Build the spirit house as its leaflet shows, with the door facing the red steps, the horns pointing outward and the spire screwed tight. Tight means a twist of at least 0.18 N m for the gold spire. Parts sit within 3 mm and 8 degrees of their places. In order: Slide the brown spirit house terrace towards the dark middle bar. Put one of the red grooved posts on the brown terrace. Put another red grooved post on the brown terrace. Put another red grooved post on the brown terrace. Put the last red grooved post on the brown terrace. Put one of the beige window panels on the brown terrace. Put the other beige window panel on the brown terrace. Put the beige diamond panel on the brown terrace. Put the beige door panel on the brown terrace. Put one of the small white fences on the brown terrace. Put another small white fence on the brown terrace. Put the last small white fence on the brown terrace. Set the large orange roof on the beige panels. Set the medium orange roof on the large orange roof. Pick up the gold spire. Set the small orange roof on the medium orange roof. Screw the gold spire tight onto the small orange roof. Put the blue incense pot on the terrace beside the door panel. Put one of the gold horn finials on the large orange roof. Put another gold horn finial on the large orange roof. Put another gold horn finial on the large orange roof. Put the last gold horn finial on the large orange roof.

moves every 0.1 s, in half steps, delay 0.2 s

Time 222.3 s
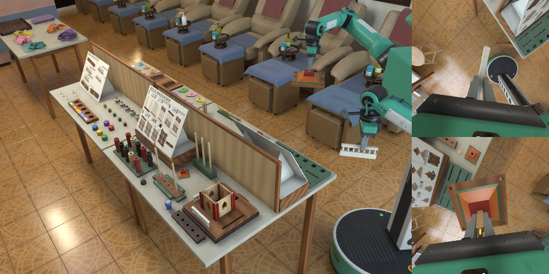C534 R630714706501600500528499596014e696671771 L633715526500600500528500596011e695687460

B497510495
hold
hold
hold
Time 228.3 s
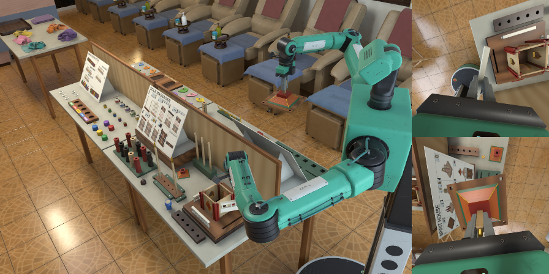C534 R583714653501600500562500579014e668672690 L514779529500600500475500597011e525710439

L494590560501464502500e488550572
L493586551501466502500e493546569
L496578542501470502500
L498564524503482501500
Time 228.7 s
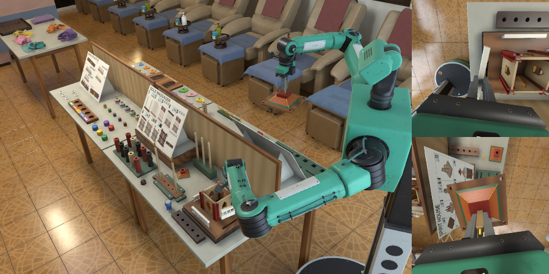C534 R583714654501600500562500579014e668671690 L513799542500600499450501587011e522720454

L499548509
L500524500
L501508497500500500500
L499498498
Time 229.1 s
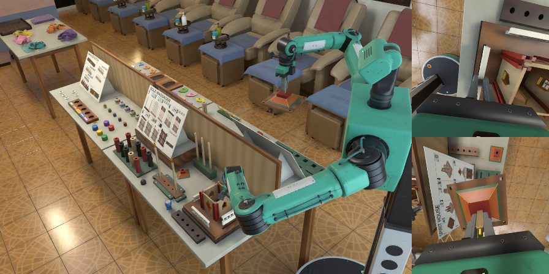C534 R583715654501600500562500579014e668671690 L512812547500600500441500581011e523727459

hold
hold
hold
L501498496
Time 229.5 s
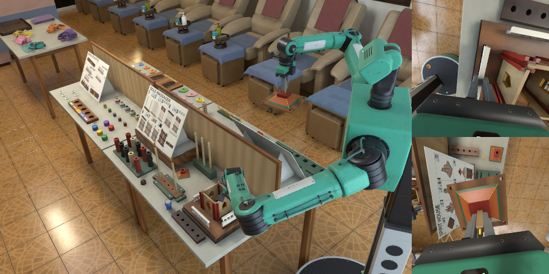C534 R583714654501600500562500579014e668671690 L512812547500600500441500581011e523727459

L500498494
hold
hold
hold
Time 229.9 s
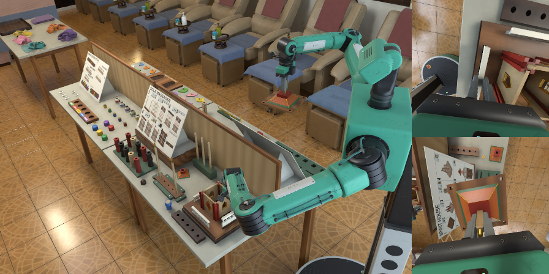C534 R583714654501600500562500579014e668671690 L512812547500600500441500581011e523727459

L501506497502500499500
L501514497
L501516496502498499500
L501516497
L501518497
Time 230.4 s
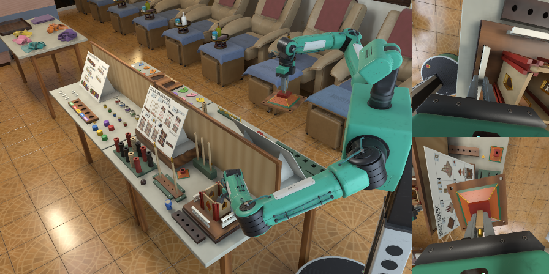C534 R583714654501600500562500579014e668671690 L512815547500600501440499580011e524729459

L501518497
L501516497
L501514497
L501510497
